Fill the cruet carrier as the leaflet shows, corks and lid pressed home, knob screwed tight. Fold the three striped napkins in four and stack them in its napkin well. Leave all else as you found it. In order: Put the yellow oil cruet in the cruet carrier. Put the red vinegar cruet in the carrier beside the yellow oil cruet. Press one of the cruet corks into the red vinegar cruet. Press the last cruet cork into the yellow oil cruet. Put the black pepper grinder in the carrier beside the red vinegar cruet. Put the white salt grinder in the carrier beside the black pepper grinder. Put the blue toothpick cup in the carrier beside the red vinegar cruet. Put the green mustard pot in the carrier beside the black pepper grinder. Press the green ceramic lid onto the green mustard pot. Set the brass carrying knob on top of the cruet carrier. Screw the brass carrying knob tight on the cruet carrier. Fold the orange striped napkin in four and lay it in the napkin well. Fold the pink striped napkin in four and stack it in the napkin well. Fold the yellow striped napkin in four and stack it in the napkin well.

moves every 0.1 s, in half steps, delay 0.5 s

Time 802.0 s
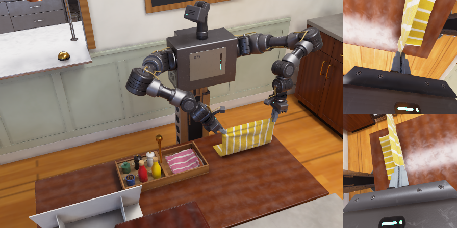C535 R557771598561576525533505406002e460690588 L623774622492600501467496594002e665682663

R514550454503500503500 L519550458503500500500
R512550453 L519552458
R514550451 L518552456
R512550453500498503500 L518552456500500500500
R512550453 L519550458
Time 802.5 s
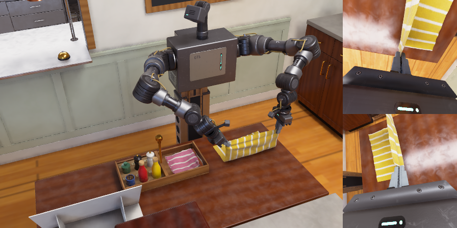C535 R561783587559576526533506406002e468698586 L627785611492600503467494594002e661689655

R514548454500500503500 L519550458502500499500
R512546456503500503500 L519548458502500499500
R510544460 L518546459503500500500e463552469
R509538464504500505500 L516540463504500502500
R508530469505500503500 L515534469507500502500
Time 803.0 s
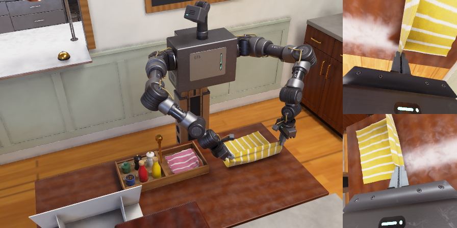C535 R565794576558576527533508406002e477707585 L630797601491599504467493594002e655698648

R506526474507500505500 L514528473507500502500
R503524476505500503500 L512524477507500502500e444546471
R501518483505500503500 L510518484506500500500e453540479
R500512487 L507514489
R499506493
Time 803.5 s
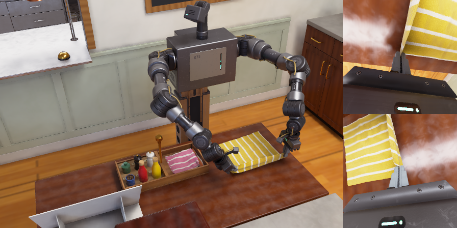C535 R568805567557577529533511406002e487717586 L634807591490599507467490594002e645709641

L504504499
hold
hold
R496502495500500503518 L506504498502500499518
R499502493 L506504495
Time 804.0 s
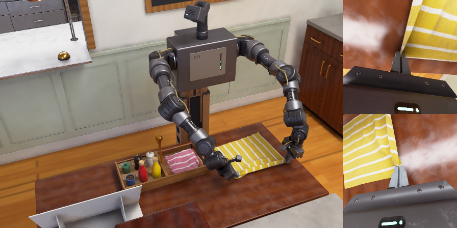C535 R570809563556576533533516407002e493722587 L635811586488599512467485593002e636716636

R499502490 L506504495
R502500493 L502504493500502500500
hold
hold
hold
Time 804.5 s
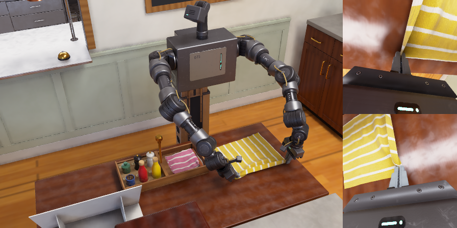C535 R570809562556576533532516407003e494722588 L636810586488599512467485593002e634717635

hold
hold
hold
hold
R502500496499500498500 L500498497497500500500
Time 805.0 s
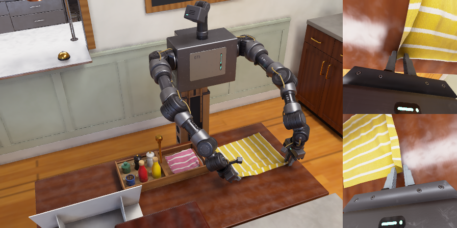C535 R570809561555577533532516407020e495723588 L636811585489599512467485593020e632718635

R504500492496500498500 L502498493
R505500485490500498500 L507498486493500498500
R509500479487498498500 L509500479489500496500
R509500474485498497500 L511498475485500495500
R511496472483500499500 L511494472486500493500
R511488475483500501500 L509488474486500493500
R509478479485500504500 L506478476489500493500
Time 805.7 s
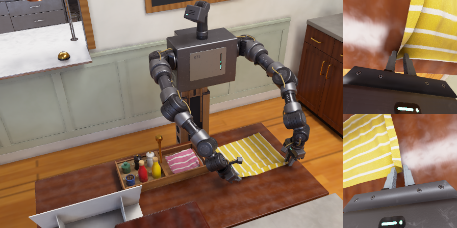C535 R570809560556577531533514406020e495723588 L637811584489599510467486594020e633718635

R504468486490500506500 L504468486493500495500
R502460493495500507500 L505462493498500494500
R500464497497500505500 L503468497
R500474500498500504500 L500476497
hold
